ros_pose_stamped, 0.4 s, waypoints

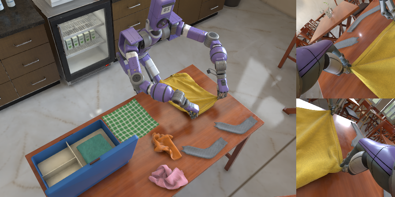R 701 -127 49, 4 4 -100, 64 77 5, 0, tips 12 43 124, 21 50 125, 1 50 126, -12 47 121. L 712 120 73, 8 -4 -100, -90 42 -9, 0, tips 15 -42 125, 23 -53 127, 5 -46 124, -12 -47 121. Base. Camera 1343 -1045 1486, -49 41 -77, 61 79 3
right_pose: {position: {x: 0.7013, y: -0.1271, z: 0.0494}, orientation: {x: 0.341, y: 0.940, z: 0.023, w: 0.011}}
right_gripper: {position: 0.0000}
right_thumb: {thumb_x: 0.0123, thumb_y: 0.0433, thumb_z: 0.1239}
right_index: {index_x: 0.0213, index_y: 0.0495, index_z: 0.1254}
right_middle: {middle_x: 0.0014, middle_y: 0.0501, middle_z: 0.1257}
right_ring: {ring_x: -0.0124, ring_y: 0.0470, ring_z: 0.1211}
left_pose: {position: {x: 0.7119, y: 0.1198, z: 0.0734}, orientation: {x: -0.536, y: 0.843, z: -0.039, w: 0.025}}
left_gripper: {position: 0.0000}
left_thumb: {thumb_x: 0.0148, thumb_y: -0.0421, thumb_z: 0.1253}
left_index: {index_x: 0.0230, index_y: -0.0532, index_z: 0.1266}
left_middle: {middle_x: 0.0053, middle_y: -0.0462, middle_z: 0.1239}
left_ring: {ring_x: -0.0122, ring_y: -0.0467, ring_z: 0.1213}
base: {forward: 0.0000, left: 0.0000, turn_left: 0.000}

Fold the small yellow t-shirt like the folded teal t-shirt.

right_pose: {position: {x: 0.7062, y: -0.1415, z: 0.0715}, orientation: {x: 0.408, y: 0.912, z: 0.042, w: 0.019}}
right_gripper: {position: 0.0004}
right_thumb: {thumb_x: 0.0195, thumb_y: 0.0752, thumb_z: 0.1069}
right_index: {index_x: 0.0192, index_y: 0.0297, index_z: 0.1160}
right_middle: {middle_x: 0.0047, middle_y: 0.0397, middle_z: 0.1202}
right_ring: {ring_x: -0.0124, ring_y: 0.0473, ring_z: 0.1211}
left_pose: {position: {x: 0.7119, y: 0.1199, z: 0.0733}, orientation: {x: -0.536, y: 0.843, z: -0.039, w: 0.025}}
left_thumb: {thumb_x: 0.0194, thumb_y: -0.0774, thumb_z: 0.1077}
left_index: {index_x: 0.0185, index_y: -0.0306, index_z: 0.1163}
left_middle: {middle_x: 0.0052, middle_y: -0.0392, middle_z: 0.1207}
left_ring: {ring_x: -0.0122, ring_y: -0.0466, ring_z: 0.1213}
